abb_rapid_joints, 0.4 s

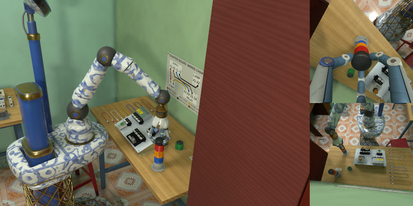R joints 37 22 -10 107 5 51 -147, 363 -312 965, 0 0 -100, -11 99 0, 44, tips 0 -30 146, 26 15 146, -26 15 146. Torso joints 534. Base. Camera -466 -1268 1862, 56 68 -47, 79 -61 4
MoveAbsJ [37.3,22.5,-10.5,107.0,5.3,51.0,-146.5], vmax, fine, tool0;
g_MoveTo 43.7;
Set_thumb [0.0,-29.7,145.9];
Set_index [26.0,14.8,145.7];
Set_middle [-26.1,14.7,145.8];
Set_torso [534.2];
Set_base [0.0,0.0,0.0];

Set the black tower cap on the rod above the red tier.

MoveAbsJ [35.9,22.6,-12.2,107.1,6.1,50.8,-138.4], vmax, fine, tool0;
g_MoveTo 28.3;
Set_thumb [0.0,-19.0,142.1];
Set_index [12.4,5.9,140.1];
Set_middle [-12.3,6.1,140.1];
Set_base [0.0,-0.2,0.0];
